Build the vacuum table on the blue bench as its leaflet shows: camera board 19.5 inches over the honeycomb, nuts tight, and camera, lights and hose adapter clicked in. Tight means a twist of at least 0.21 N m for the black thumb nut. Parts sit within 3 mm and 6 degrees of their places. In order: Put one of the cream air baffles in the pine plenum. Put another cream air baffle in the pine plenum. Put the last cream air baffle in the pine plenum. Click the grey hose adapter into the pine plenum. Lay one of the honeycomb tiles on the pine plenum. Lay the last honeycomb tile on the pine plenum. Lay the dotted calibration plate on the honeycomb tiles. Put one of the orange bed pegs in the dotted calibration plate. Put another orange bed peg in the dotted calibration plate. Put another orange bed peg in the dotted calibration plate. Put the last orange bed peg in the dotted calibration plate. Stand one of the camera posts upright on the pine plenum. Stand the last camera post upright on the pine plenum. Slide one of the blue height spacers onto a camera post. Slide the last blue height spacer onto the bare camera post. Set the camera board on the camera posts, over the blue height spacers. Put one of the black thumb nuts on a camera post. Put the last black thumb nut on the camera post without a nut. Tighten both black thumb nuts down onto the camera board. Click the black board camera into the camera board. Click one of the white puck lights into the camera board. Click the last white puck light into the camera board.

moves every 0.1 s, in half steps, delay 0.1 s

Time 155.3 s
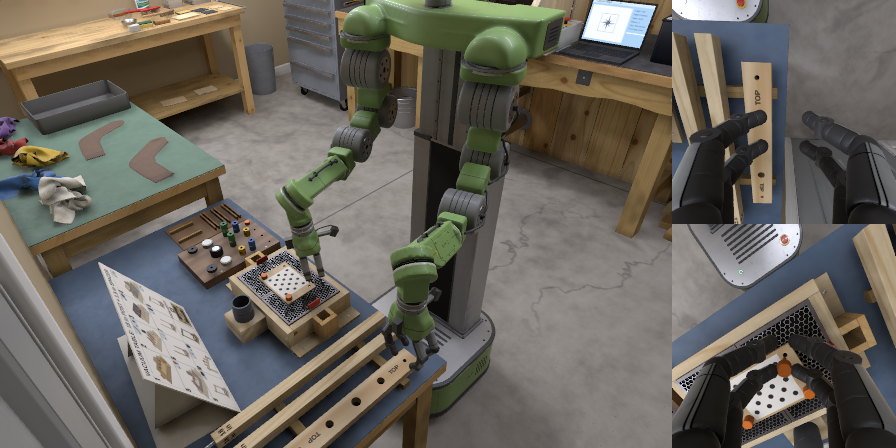C537 R471721487510599503518501402010t519487646i518513646m482515647r482485647e503658552 L526713409500600500565500424036t518526646i518474646m482475647r482526647e564666474

hold
hold
Rr500513495
R499500502m500487495
hold
R499502502e500512500 Le498498499
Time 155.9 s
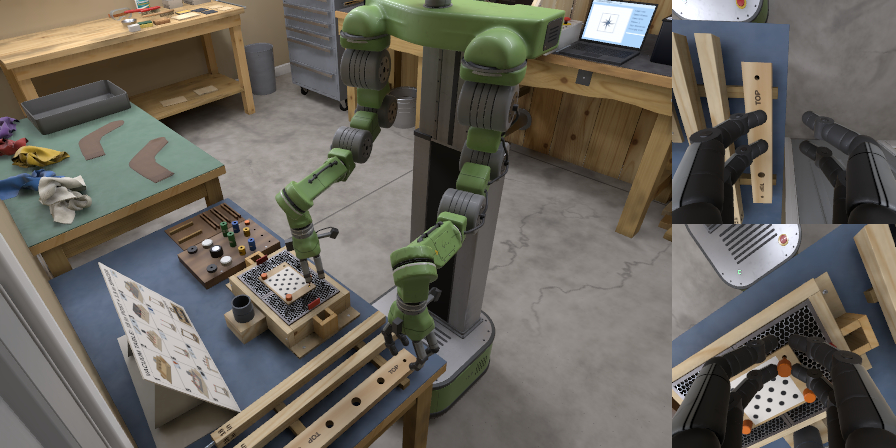C537 R471722487510599502518500402010t519487646i518513646m482515647r482486647e503659553 L526713409500600500565500424036t518526646i518474646m482475647r482526647e564666474

R499504502e500516500 Le498496499
Rm500486495r500514495e500510500
R502502501
R502504501r500514494
Rm500485494
